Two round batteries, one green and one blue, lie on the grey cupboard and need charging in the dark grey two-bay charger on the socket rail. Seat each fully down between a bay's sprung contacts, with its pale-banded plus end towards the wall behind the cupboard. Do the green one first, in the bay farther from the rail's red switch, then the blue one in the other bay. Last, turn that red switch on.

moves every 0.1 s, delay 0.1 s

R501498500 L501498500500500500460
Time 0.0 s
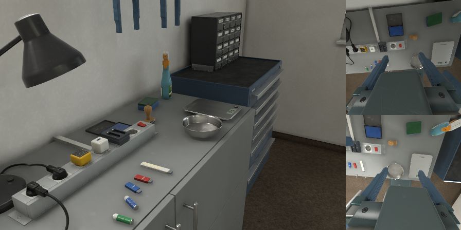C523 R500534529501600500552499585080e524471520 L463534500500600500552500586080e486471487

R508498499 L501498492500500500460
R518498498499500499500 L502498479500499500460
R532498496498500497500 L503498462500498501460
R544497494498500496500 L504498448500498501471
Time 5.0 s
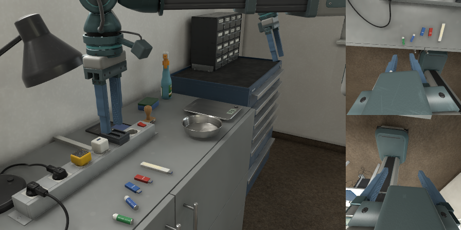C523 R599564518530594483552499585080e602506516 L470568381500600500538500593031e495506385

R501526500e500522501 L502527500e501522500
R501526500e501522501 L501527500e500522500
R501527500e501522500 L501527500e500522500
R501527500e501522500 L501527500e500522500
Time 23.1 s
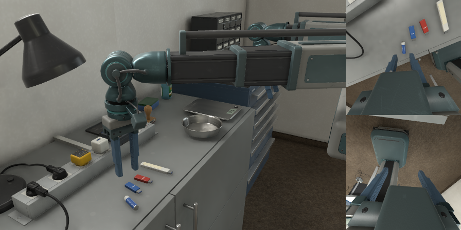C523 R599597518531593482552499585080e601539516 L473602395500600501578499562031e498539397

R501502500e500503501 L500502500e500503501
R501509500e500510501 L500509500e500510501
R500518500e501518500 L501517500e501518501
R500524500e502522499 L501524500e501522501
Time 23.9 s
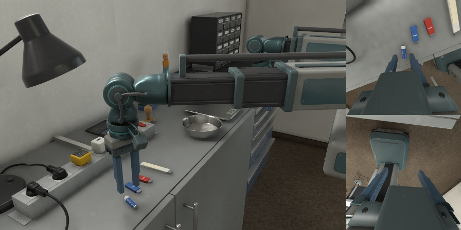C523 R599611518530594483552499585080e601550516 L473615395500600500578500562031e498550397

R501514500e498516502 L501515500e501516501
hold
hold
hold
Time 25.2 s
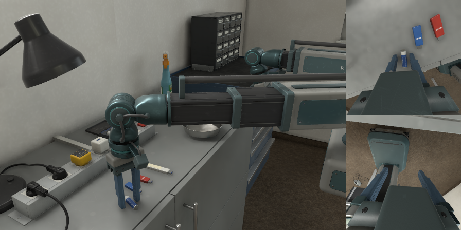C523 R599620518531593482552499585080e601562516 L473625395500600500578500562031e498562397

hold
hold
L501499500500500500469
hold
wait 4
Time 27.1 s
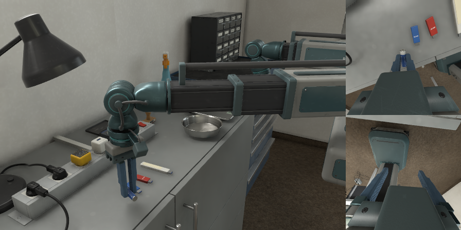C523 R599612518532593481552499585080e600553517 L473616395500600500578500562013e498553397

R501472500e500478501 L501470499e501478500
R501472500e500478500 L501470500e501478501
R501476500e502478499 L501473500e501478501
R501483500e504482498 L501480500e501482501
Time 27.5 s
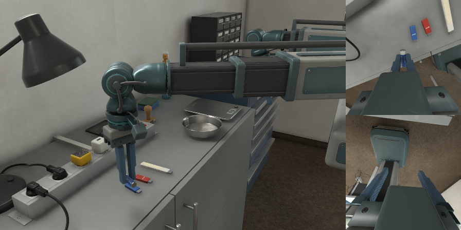C523 R599602518532593481552499585080e600543517 L473606395500600500578500562013e498543397

hold
hold
hold
hold
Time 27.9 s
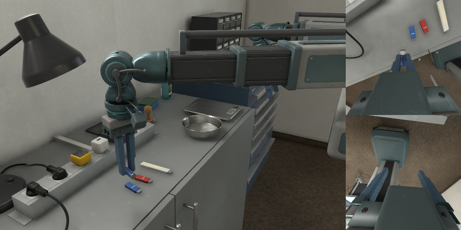C523 R599597518531593482552499585080e601539516 L473602395500600500578500562013e498539397

hold
L501498511499499501500
L501498524498497502500
L500498539497494503500
R501499500 L498498548498493503500
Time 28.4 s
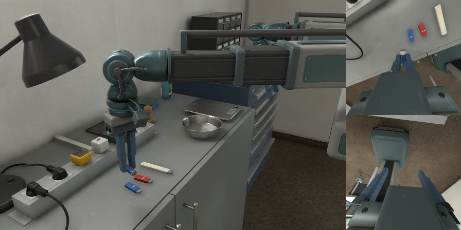C523 R599597518531593482552499585080e601539516 L473602400499600499577501564013e499539402

L496498553498492503500
L493498553498492503500
L490498553498492502500
L488498552498492502500
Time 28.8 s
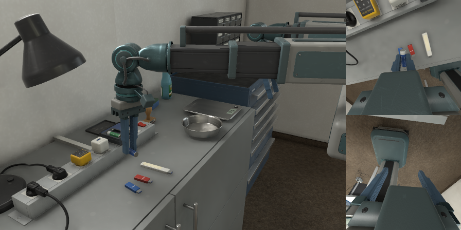C523 R599597518531593482552499585080e601539516 L470602421495600494569507572013e499539422

L485498551498492502500
L484498551498492503500
L482498550498493502500
L481498548498493502500
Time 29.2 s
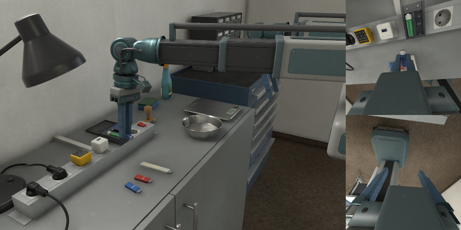C523 R599597518531593482552499585080e601539516 L463601446493599489558513580013e491539449

L483498539498494502500
L488498527499496501500
L494498514500498501500
hold
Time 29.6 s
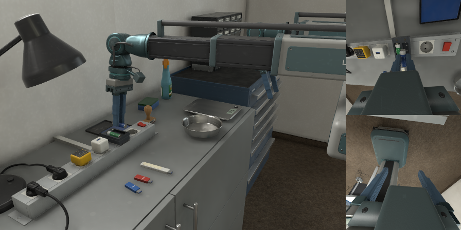C523 R599598519531593482552499585080e601539516 L456601460492599486552516584013e485539460

hold
hold
hold
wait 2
L501499499
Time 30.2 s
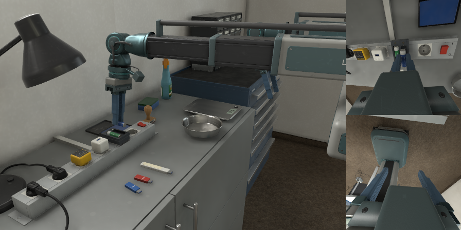C523 R599597518531593482552499585080e601539516 L456601462491599486552516584013e485539461

R501501500 L501500499
R501502500 L501501500
R500502499 L501502500
R500502499 L501502500
R501503499 L501502499
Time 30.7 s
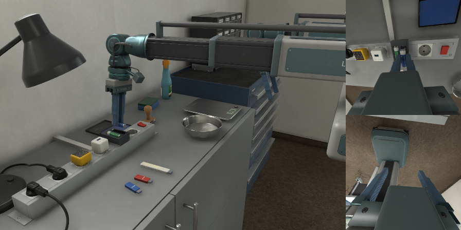C523 R599598518531593482552499585080e601540516 L456602462491599486552516584013e485540461

R502504500 L501503500
R501504500 L501503500
R501504500 L500503500
R501503500 L500503499
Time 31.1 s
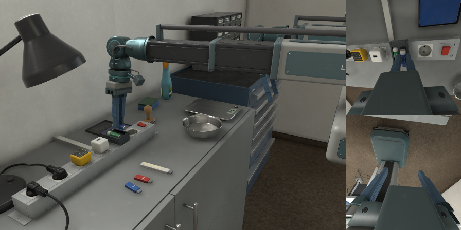C523 R599600518531593482552499585080e601542516 L456604462491599486552516584013e485542461

R501503500 L501503499
R501503499 L501502500
R501503499 L501502500
R501502500 L501501500
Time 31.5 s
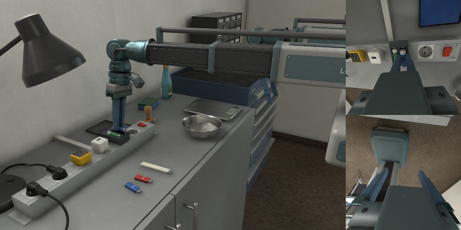C523 R599602518531593482552499585080e601544516 L456606462491599486552516584013e485544461

R500501500 L501501500
hold
R501500499
hold
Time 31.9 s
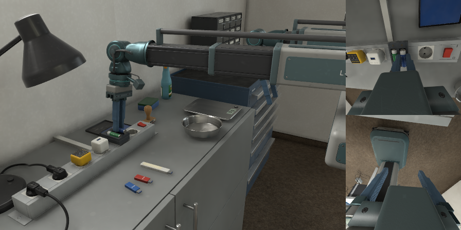C523 R599603518531593482552499585080e600545516 L456607462491599486552516584013e485545461

hold
hold
L501499499500500500514
L501499499500500500504
hold
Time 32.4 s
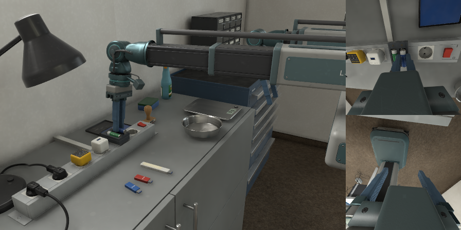C523 R599603518531593482552499585080e601545516 L456607462492599486552516584013e485545461

hold
hold
hold
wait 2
R501498500 L501497500
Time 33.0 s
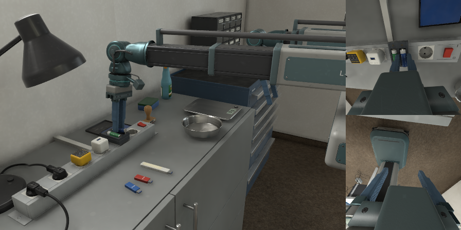C523 R599603518531593482552499585080e601545516 L456607462492599486552516584017e485545461

R501493500e500494501 L501493500e500494500
R501489500e500490501 L501488500e500490500
R501489499e500490500 L501488499e500490500
hold
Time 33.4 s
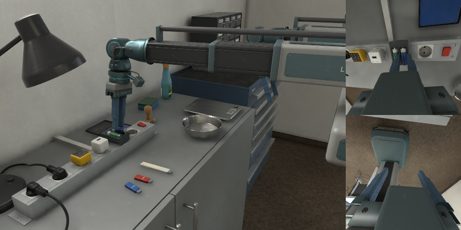C523 R599600518531593482552499585080e601542516 L456604462492599486552516584017e485542461

R500498500
hold
L501498500
hold
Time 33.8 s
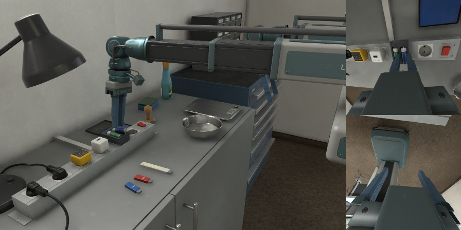C523 R599600518531593482552499585080e600541516 L456603462492599486552516584017e485541461

L501498500500500500483
hold
hold
hold
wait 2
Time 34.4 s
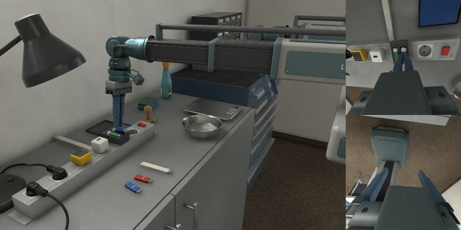C523 R599600519531593482552499585080e601541516 L456603462492599486552516584000e485541461

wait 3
L501499499
R501501499 L501500499
R501502499 L501501500
R501503500 L501502500
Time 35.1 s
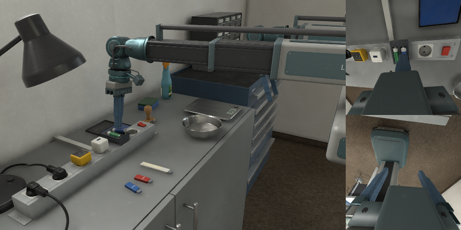C523 R599600518531593482552499585080e601542516 L456604462492599486552516584000e485542461

R501503500 L501502500
R501503500 L501503499
R501503499 L500503499
R501503499 L500502500
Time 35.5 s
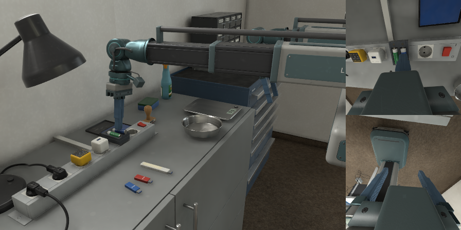C523 R599602518531593482552499585080e601543516 L456606462492599486552516584000e485543461

L501500500
R501500500
L501499499
hold
hold
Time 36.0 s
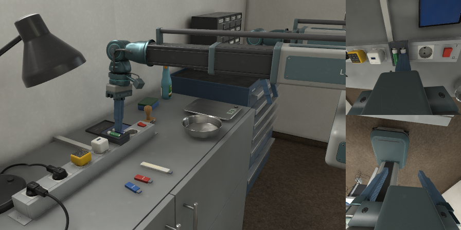C523 R599603518531593482552499585080e601544516 L456606462492599486552516584000e485544461

hold
L501498499
R500494500e500495501 L501494499e500495500
R500488500e500489501 L501487499e500489500
R501484499e501485500 L501484499e500485500
R502488499e501490500 L501488500e500490500
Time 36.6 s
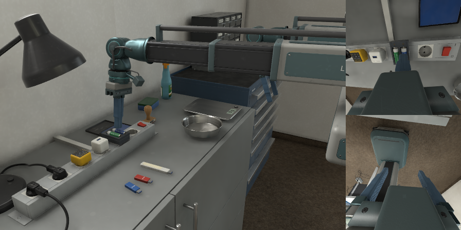C523 R599600519531593482552499585080e600542516 L456603462492599486552516584000e485542461

hold
hold
hold
hold
L505499508502500499500
